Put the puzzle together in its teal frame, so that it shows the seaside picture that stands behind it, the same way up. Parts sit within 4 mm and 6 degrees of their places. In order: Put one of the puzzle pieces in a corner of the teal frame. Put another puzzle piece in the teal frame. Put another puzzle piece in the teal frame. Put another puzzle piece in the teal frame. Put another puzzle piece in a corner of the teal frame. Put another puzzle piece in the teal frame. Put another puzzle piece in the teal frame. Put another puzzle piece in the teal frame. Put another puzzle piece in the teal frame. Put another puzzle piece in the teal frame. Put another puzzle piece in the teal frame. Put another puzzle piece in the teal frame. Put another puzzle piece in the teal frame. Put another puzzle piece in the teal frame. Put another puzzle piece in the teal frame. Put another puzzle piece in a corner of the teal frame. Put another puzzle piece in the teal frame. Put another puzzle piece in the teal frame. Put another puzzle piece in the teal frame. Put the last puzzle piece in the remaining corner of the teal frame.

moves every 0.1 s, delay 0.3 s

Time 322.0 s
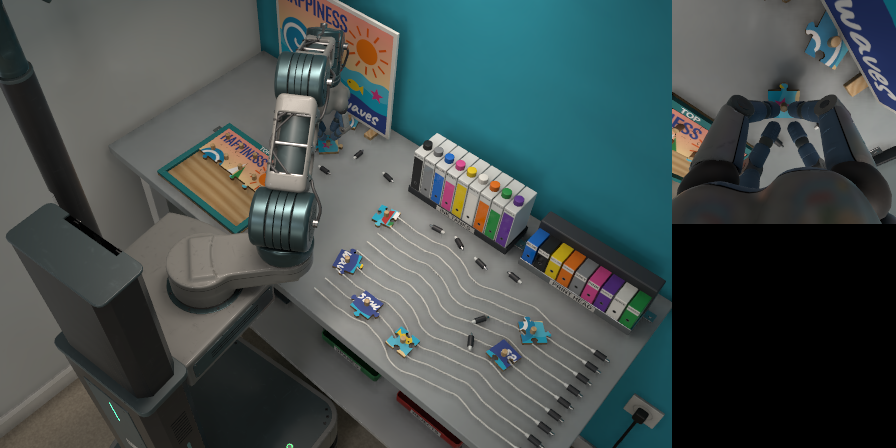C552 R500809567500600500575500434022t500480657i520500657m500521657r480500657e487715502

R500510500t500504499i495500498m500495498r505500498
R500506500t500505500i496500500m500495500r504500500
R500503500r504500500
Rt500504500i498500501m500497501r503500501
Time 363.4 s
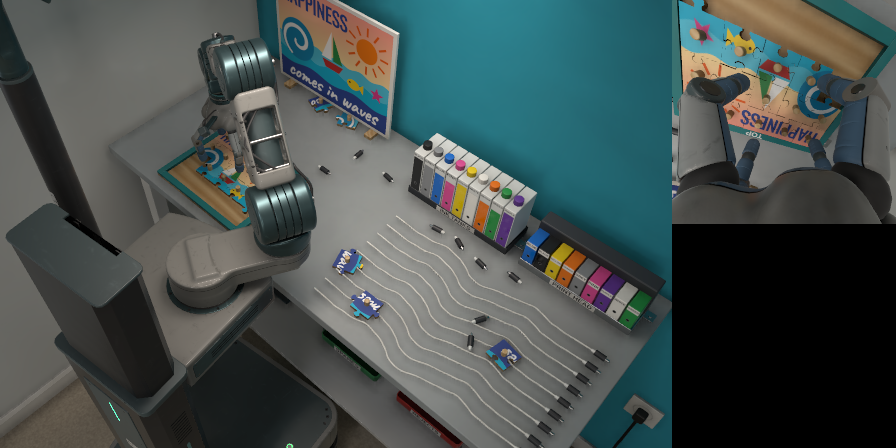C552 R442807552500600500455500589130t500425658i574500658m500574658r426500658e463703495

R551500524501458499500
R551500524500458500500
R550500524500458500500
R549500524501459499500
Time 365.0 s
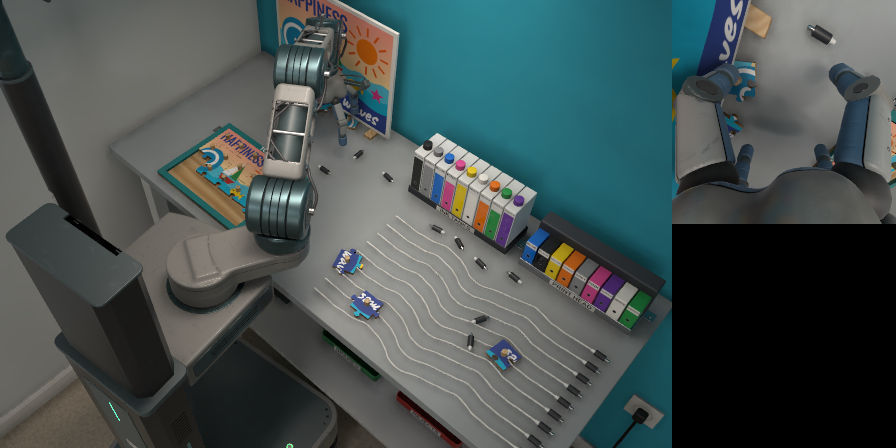C552 R499809577500600500412499452150t500416658i584500658m500584658r415500657e486718511

R500515500
R500511500
R500507500
R499504501
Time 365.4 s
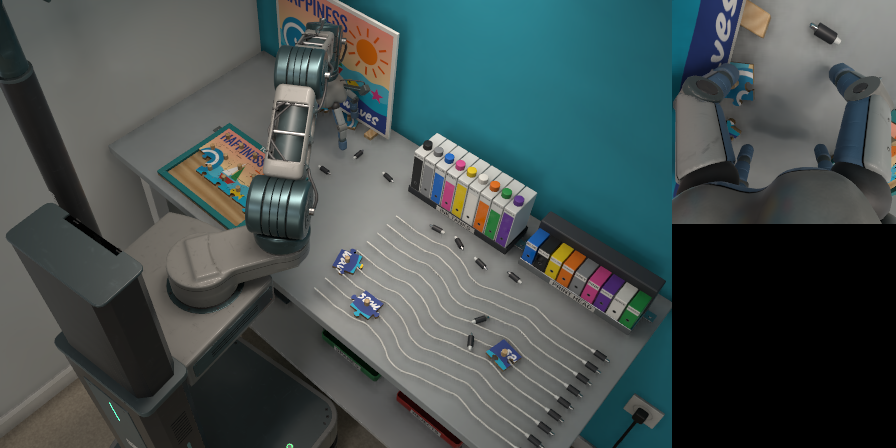C552 R499813578500600500412499452150t500416658i584500658m500584658r415500657e487720513

R498502502
R497502502
R498502501
R497502500
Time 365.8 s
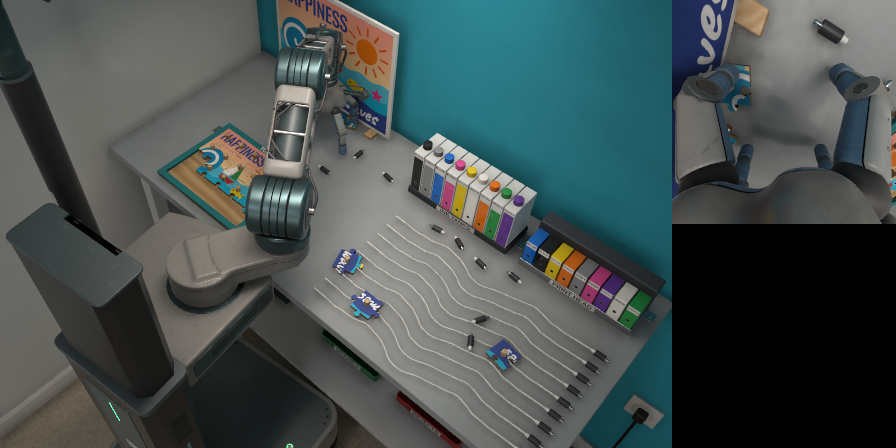C552 R498817578500600500412500452150t500416658i584500658m500584658r415500657e487721514

R495501499
R493500499500500500500
R492500499
R491501499
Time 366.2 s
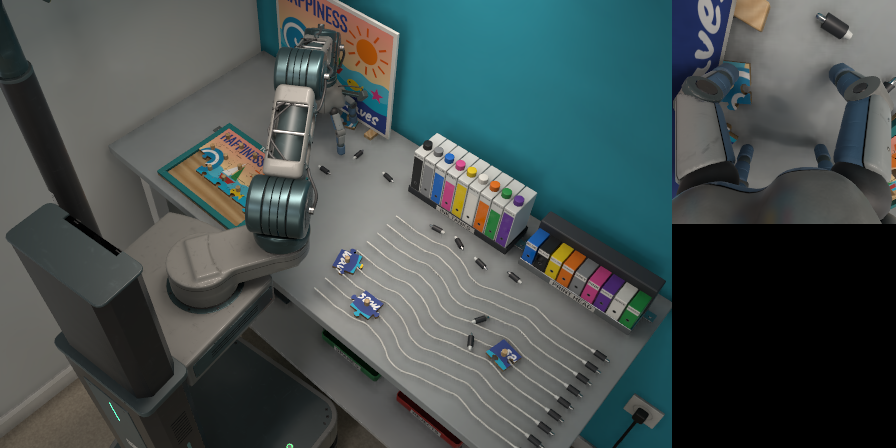C552 R497818578500600500412500452151t500415657i584500658m500584658r415500657e486721514

R491501499
R492500499t500502500
R493500500
R496498500
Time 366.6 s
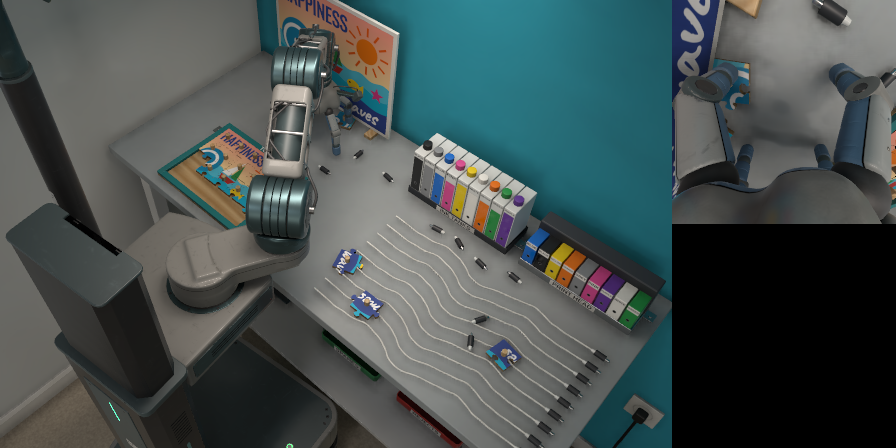C552 R494818578500600500412500452151t500415657i584500658m500584658r415500657e484721514

R499497500e501503497
R500497500e501502497
Rt500499500
hold
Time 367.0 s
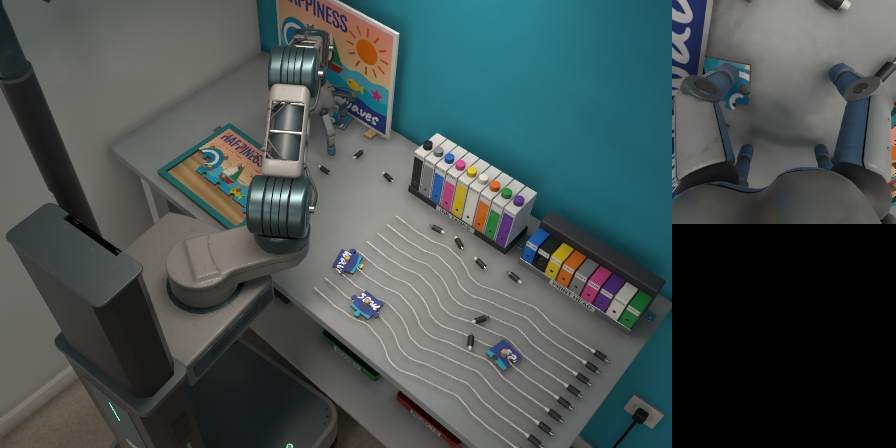C552 R491817578500600500412500452150t500416657i584500658m500584658r415500657e483720514

hold
hold
R504500503
R508500506
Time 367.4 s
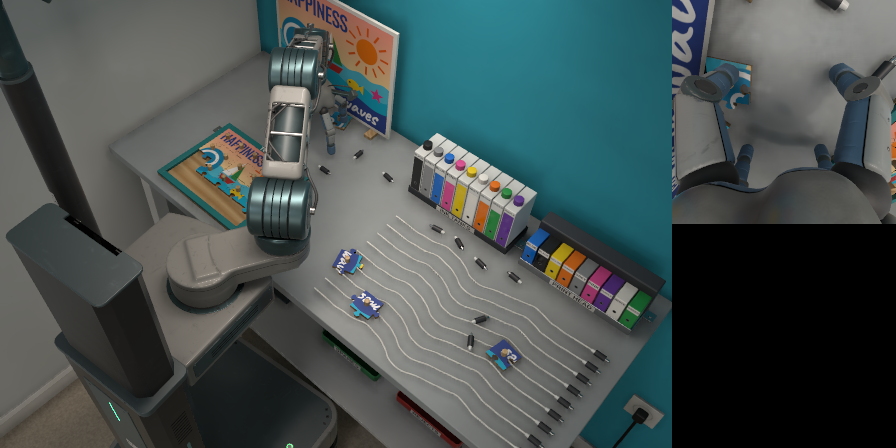C552 R491817578500600500412500452150t500415657i584500658m500584658r415500657e483720513

R507500510
R503500512
R500500508
R499500503
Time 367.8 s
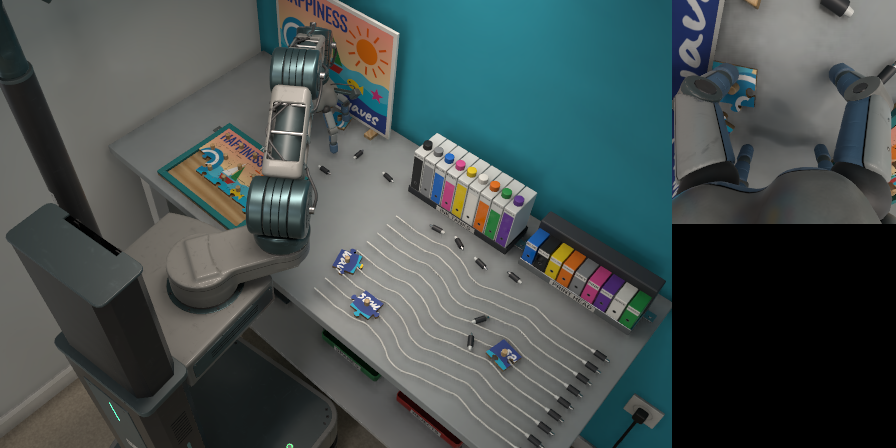C552 R494817579500600500412500452150t500415657i584500658m500584658r415500657e484721514

R498500502
R495500503
hold
R498499501
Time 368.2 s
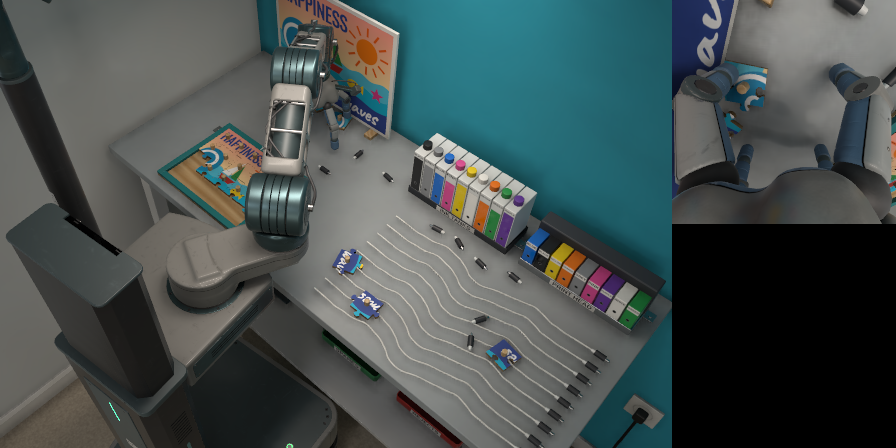C552 R494817582500600500412500452150t500415657i584500658m500584658r415500657e484723517

hold
Rt500512500i489500499m500489499r512500500
hold
Rt500512500i489500500m500489500r512500500
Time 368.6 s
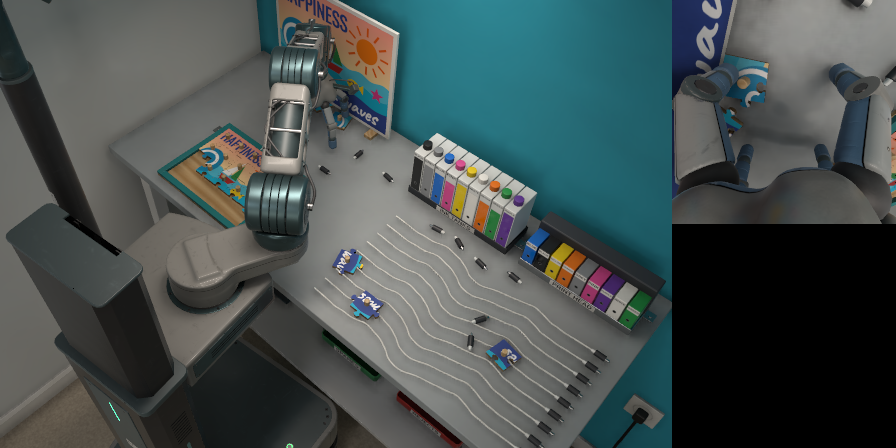C552 R492817583500600500412500452150t500415657i584500658m500584658r415500657e483723517

Rt500512500i488500500m500488500r512500500
Rt500512500i488500500m500488500r512500500
Rt500512500i488500500m500488500r512500500
Rt500512500i488500500m500488500r512500500
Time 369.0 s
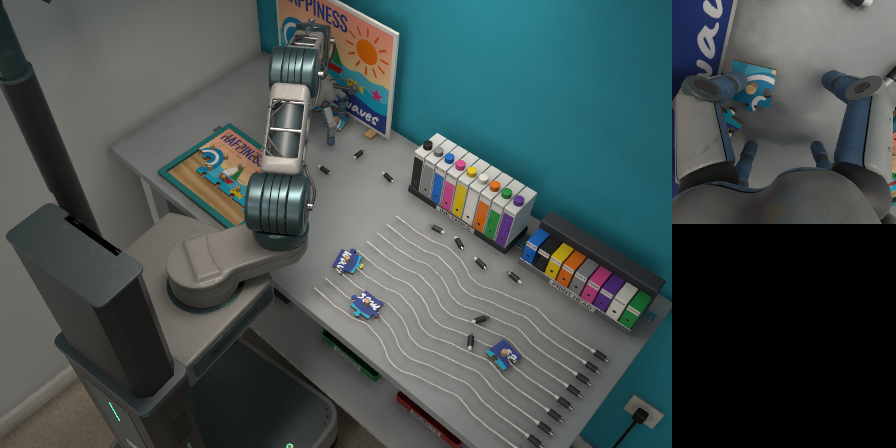C552 R492817583500600500412500452126t500428657i573500657m500573657r427500658e483723517

Rt500512500i488500500m500488500r512500500
Rt500512500i488500500m500488500r512500500
Rt500512500i488500500m500488500r512500500
Rt500512500i488500500m500488500r512500500
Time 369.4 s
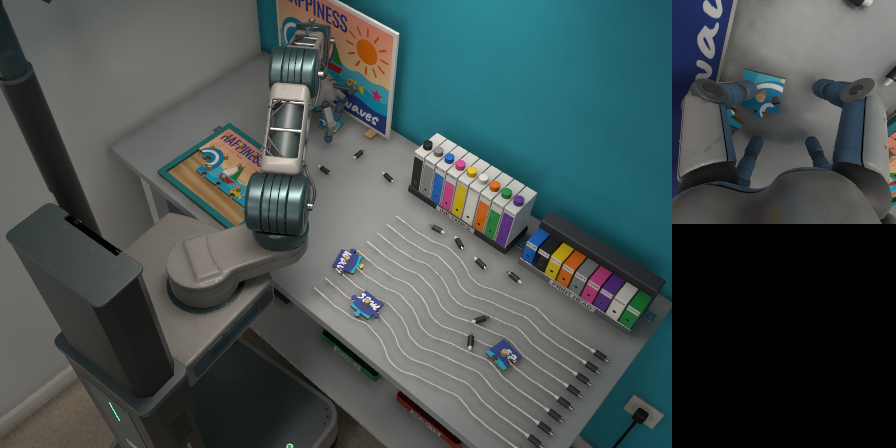C552 R492817583500600500412500452097t500443657i559500658m500559658r441500658e483723517

Rt500512500i488500500m500488500r512500500
Rt500512500i487500500m500487500r513500500
Rt500512500i487500500m500487500r513500500
Rt500512500i487500500m500487500r513500500
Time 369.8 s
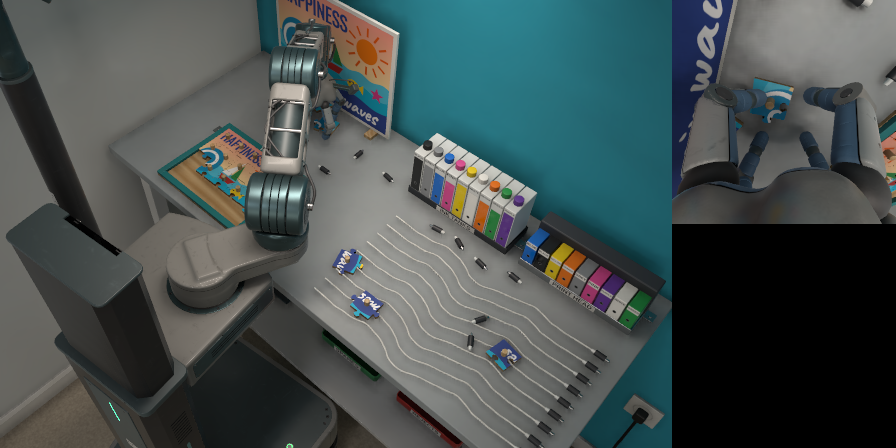C552 R492817583500600500412500452068t500458658i545500658m500545658r455500658e483723517

Rt500512500i487500500m500487500r513500500
Rt500505500i488500500m500488500r511500500
Rt500504500i494500500m500494500r506500500
Rt500502499i498500499m500498499r503500499
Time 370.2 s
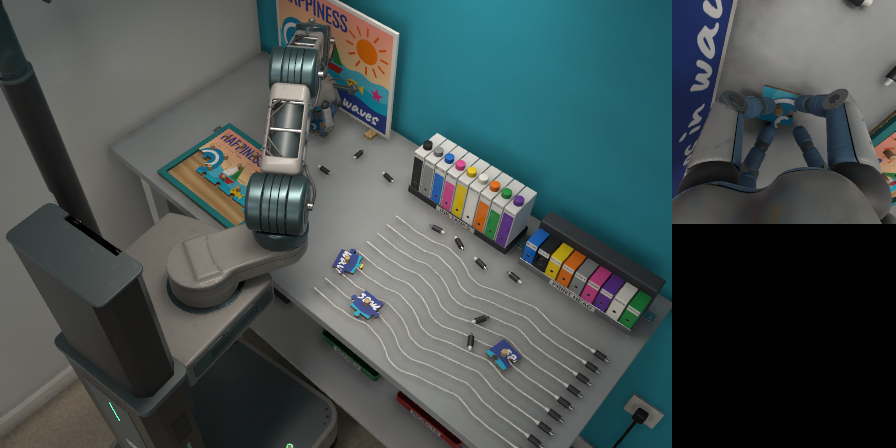C552 R492817583500600500412500452038t500473658i530500658m500530658r470500658e483723517

Rt500506498i494500497m500494497r506500497
Rt500501500i498500500m500498500r501500500
hold
Rt500503501i498500501m500498501r502500501
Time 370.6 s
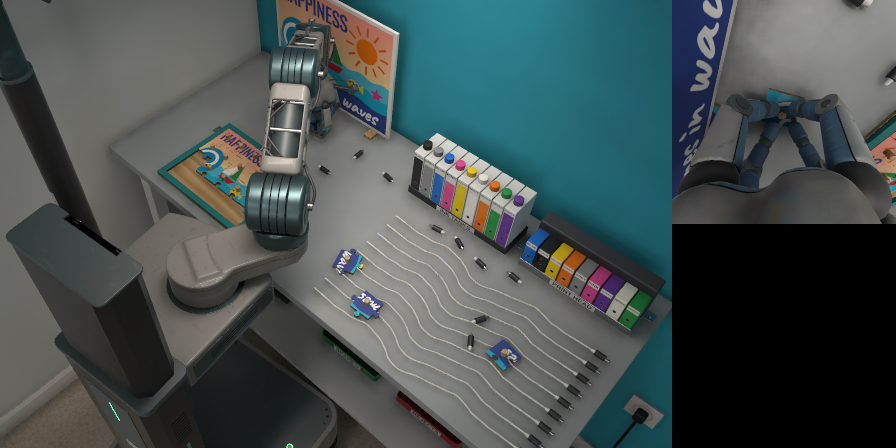C552 R492817583500600500412500452024t500479657i522500657m500522657r478500657e483723517

Ri496500500m500496500r504500500
Rt500505500i495500500m500495500r505500500
Rt500505500i495500500m500495500r505500500
Rt500505500i495500500m500495500r505500500
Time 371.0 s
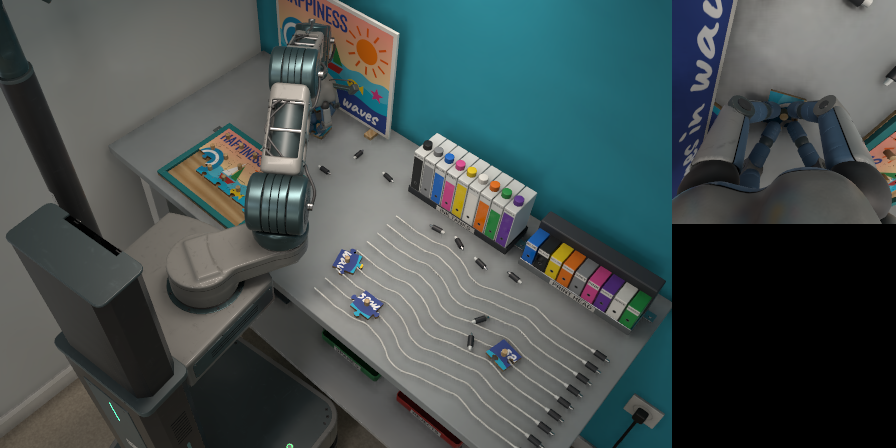C552 R492817583500600500412500452019t500482658i519500657m500519657r481500657e483723517

Rt500505500i495500500m500495500r505500500
Rt500500499i500500499m500500499r503500500
Rt500505498i494500497m500494497r506500497
R500501500t500508495i488500493m500488493r511500493
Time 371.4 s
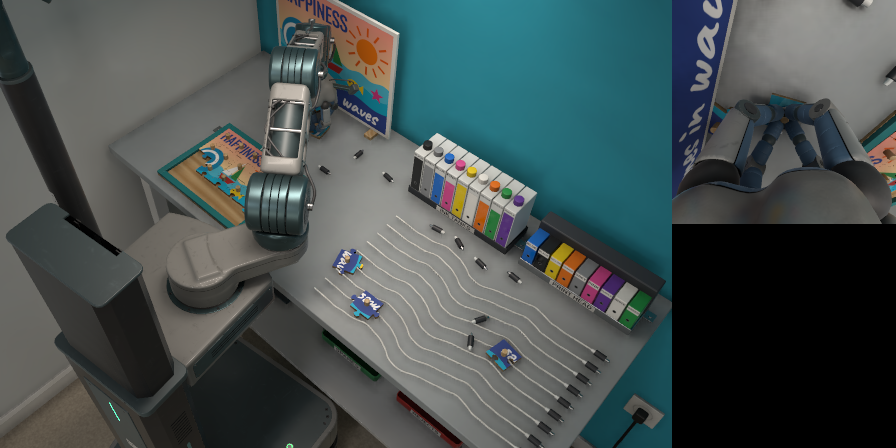C552 R492817583500600500412500452009t500487658i514500658m500515658r486500658e483723517

Rt500510495i486500493m500486493r512500493
Rt500507496i489500494m500489494r510500494
hold
Ri490500495
hold
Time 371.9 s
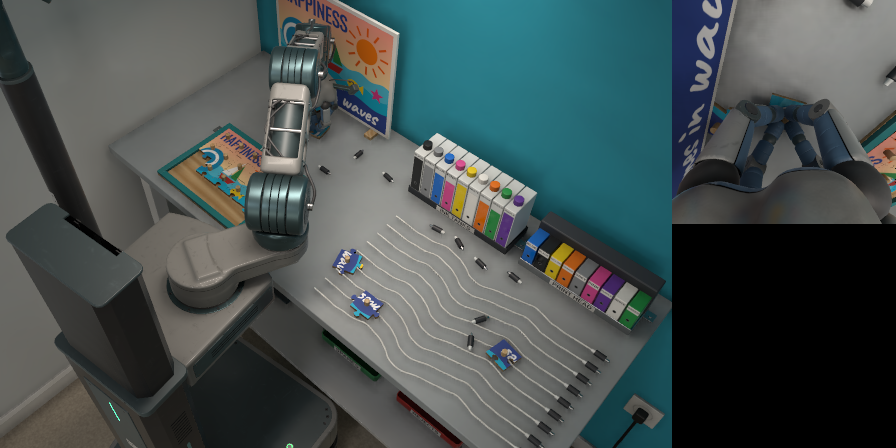C552 R492817583500600500412500452007t500488657i513500657m500514657r487500657e483723517

hold
R500494500
R500487500t500508496i489500494m500488494
R498481499500503500500r511500494
R494478497500508500500i488500494
R488481495500515500500
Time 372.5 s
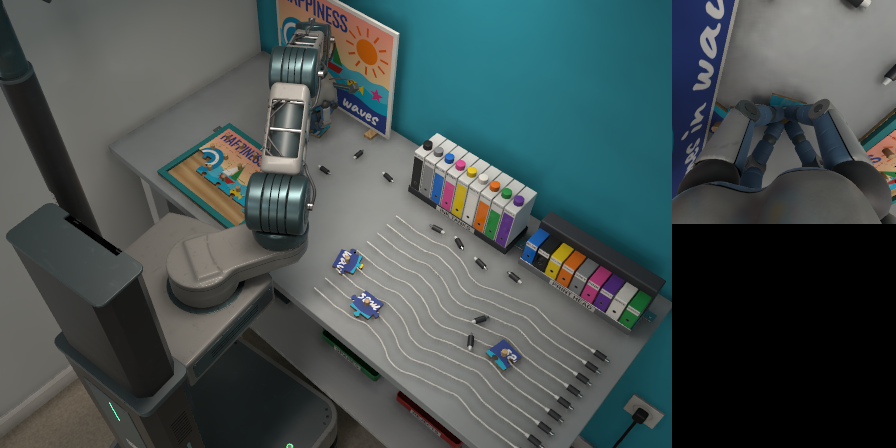C552 R492815583500600500412500452007t500488657i513500657m500514657r487500657e483723517

R483486493500522500500t500509495i487500493m500487493r512500493
R477493490500529500500t500510495i486500492m500485492r514500492
R472497489500534500500i485500492
R470500488500538500500
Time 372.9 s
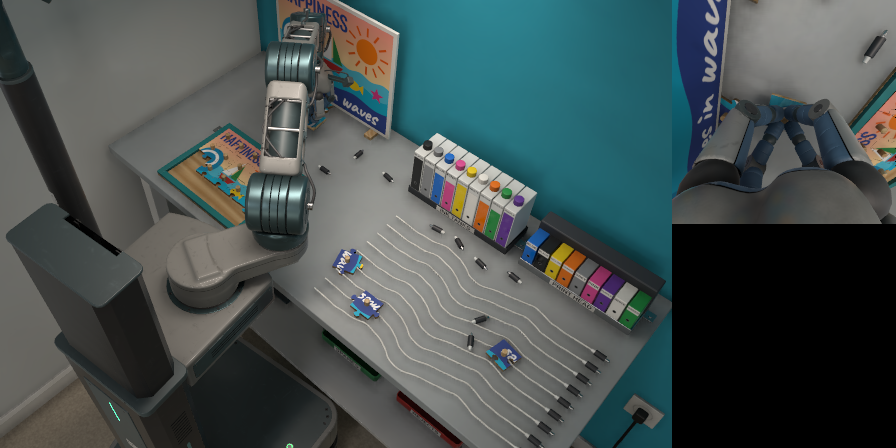C552 R489807582500600500406500467007t500488657i513500657m500514657r487500657e482718515

R469500488499539501500e488493493
R469500487500539501500e489496491
R469500487500540500500e487494492
R469500487500540500500
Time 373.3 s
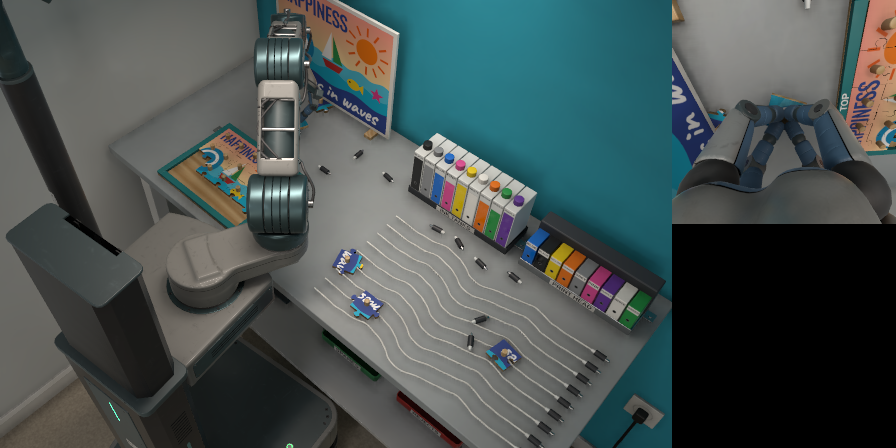C552 R477806577501600501401500517006t500488657i513500657m500513657r488500657e477713511

R469500488500539501500
R470500487499539501500
R469499487499540501500
R469500488500540500500
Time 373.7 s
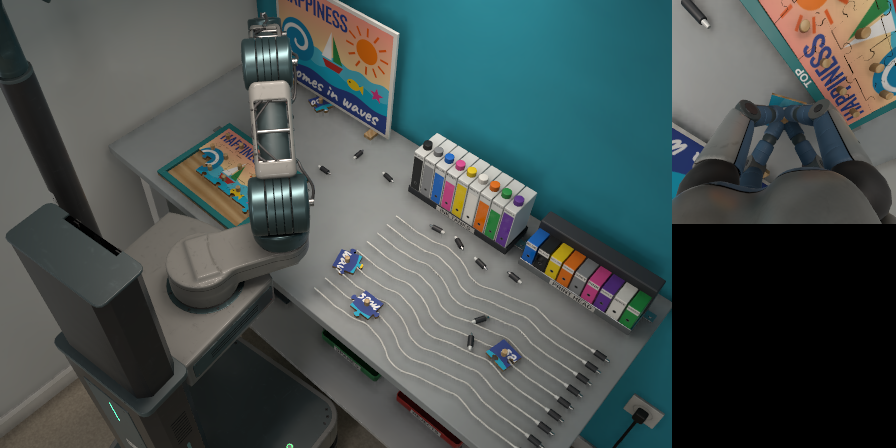C552 R464806572501600501426500567006t500488657i513500657m500513657r488500657e471710507

R469500488500539500500
R470500488500539501500
R469500488500539501500e489500494
R469500487500540500500e487498494
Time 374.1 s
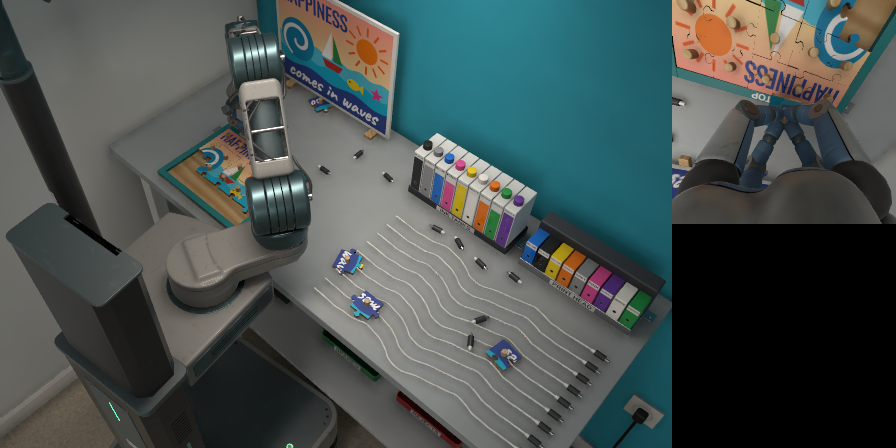C552 R451806567501600500475500597006t500488657i513500657m500513657r488500657e465707505

R470499486500540500500e487499496
R469500488500539501500
R470500488500539501500
R470500487500539501500
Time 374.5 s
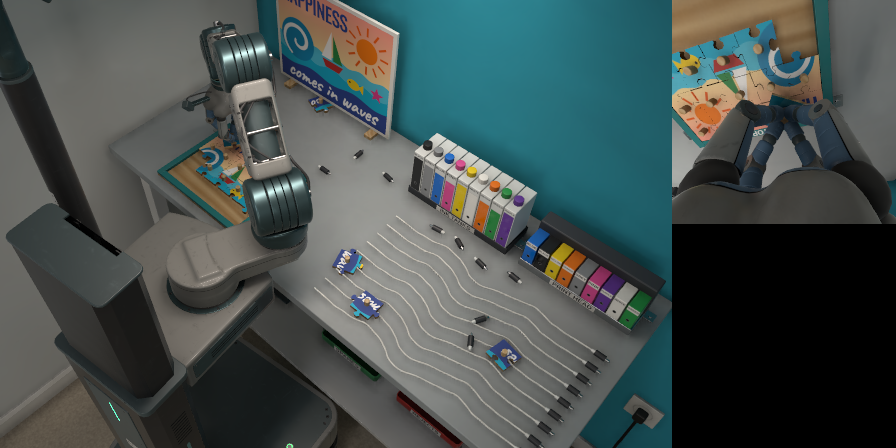C552 R438806562501600500531499595006t500488657i513500657m500513657r488500657e460706503

R470500488500538500500
R474500490500533500500
R480500492500526501500
R486503494500518501500
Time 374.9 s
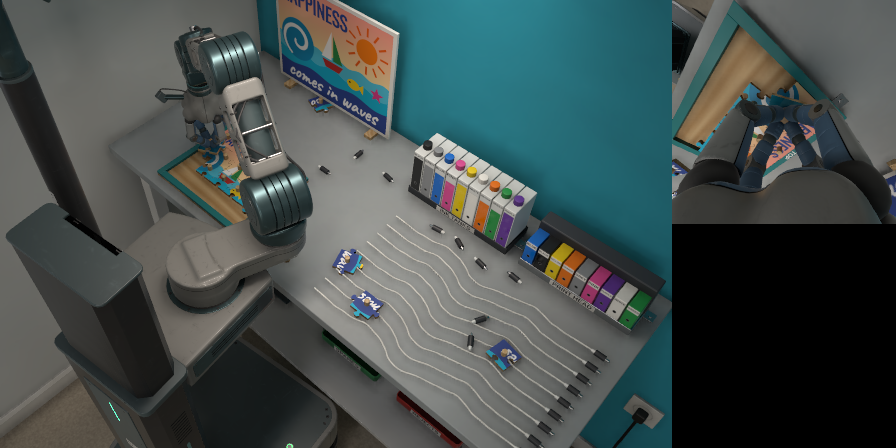C552 R425806557500600500577500564006t500488657i513500657m500513657r488500657e455705501

R492506496500511500500
R496509499500506500500
R499510500
R500509500
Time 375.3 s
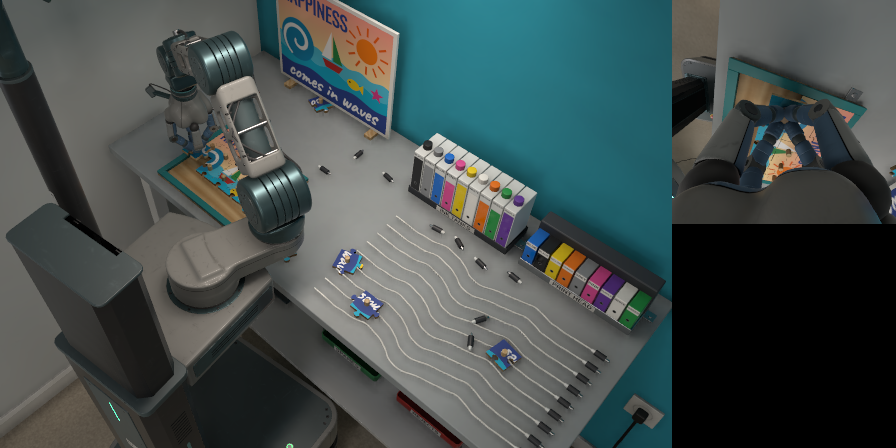C552 R417807554500600500594500534006t500488657i513500657m500513657r488500657e450705501

R501506500
R501504500
hold
hold
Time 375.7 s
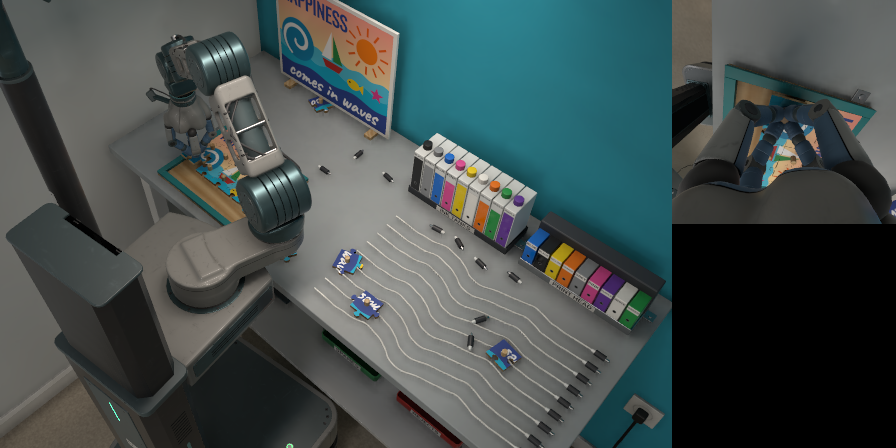C552 R416811554500600500595500531006t500488657i513500657m500513657r488500657e449706502

hold
R500501499
R500503499
R500505499
R500506499
R500506500
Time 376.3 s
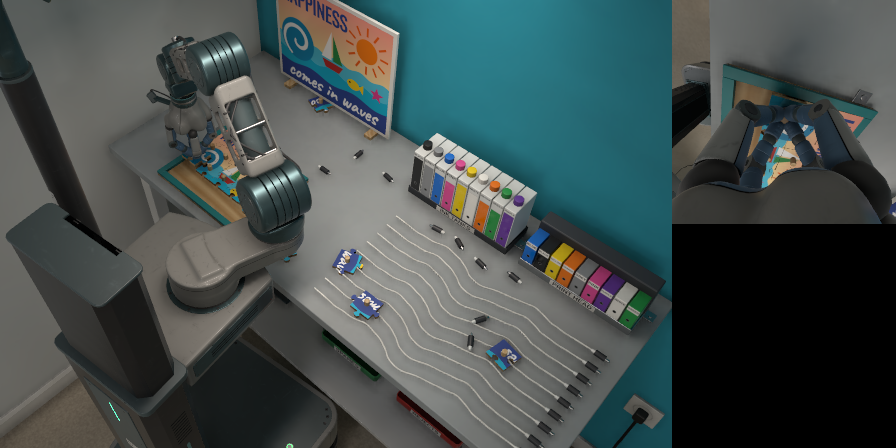C552 R417812554500600501595500531006t500488657i513500657m500513657r488500657e449707503

R500505500
R500505500
hold
hold
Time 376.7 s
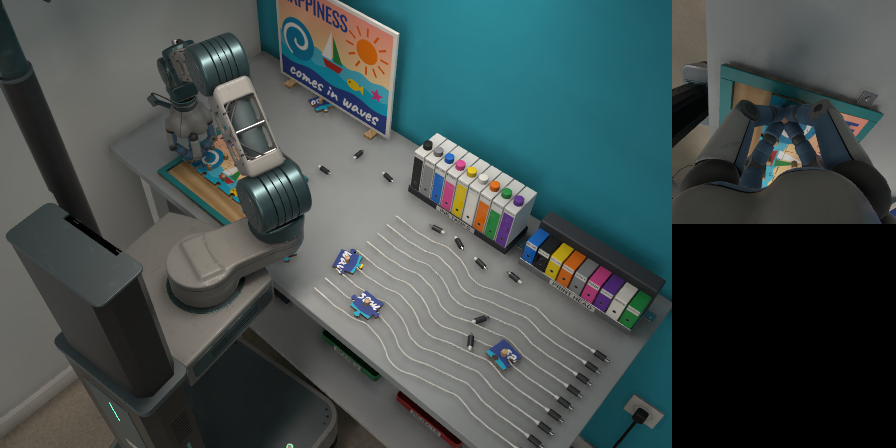C552 R417814554500600500595500531006t500488657i513500657m500513657r488500657e448707504

hold
Rt500506497i490500495m501490495r509500495
Rt500501499i498500499m500498499r502500499
Rt500498500i502500500m500502500r498500500
Rt500497500i504500500m500504500r496500500
Rt500497500
hold
Rt500498500
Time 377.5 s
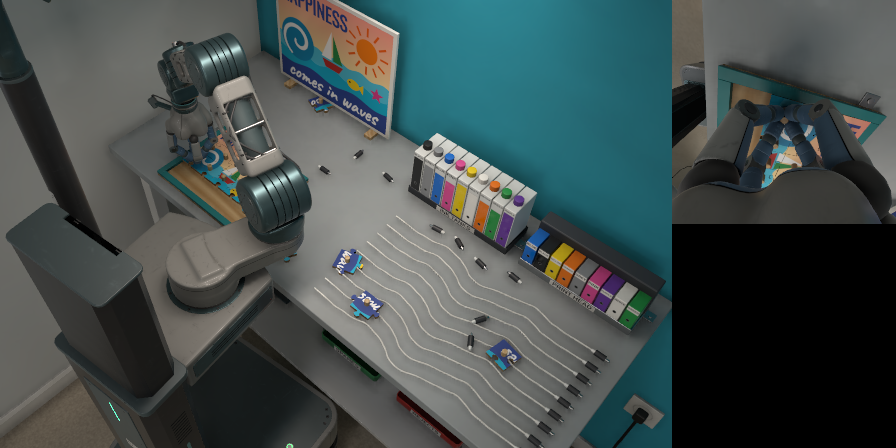C552 R417815554500600501595500531009t500487657i514500657m500515657r486500657e448708504

hold
R500498500t500496500i503500500m500503500r497500500
R500493500
R502489499
R506486496500501500500
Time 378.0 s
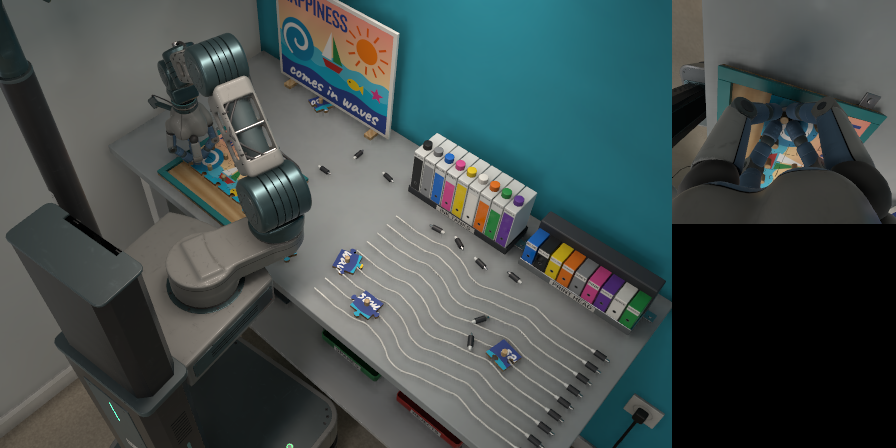C552 R417815554500600500595500531015t500483657i517500657m500517657r483500657e448708504

R513485490r499500500
R524486481500502500500
R535489472500503500500
R546494464499504500500
